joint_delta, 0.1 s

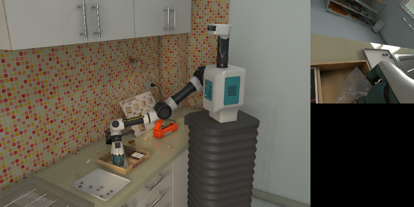R joints 48 3 36 39 -82 -91, 563 -159 30, 0 0 -100, 11 99 0, 2, tips 15 35 124, 21 52 126, 4 52 125, -13 47 122, -28 49 109. Torso joints 438. Base. Camera 798 1304 860, -29 -91 -29, -95 31 -2

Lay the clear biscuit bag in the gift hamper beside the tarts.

R484502533501485510545t499476501i501527501m499530501r498534502l497530502 B500500500
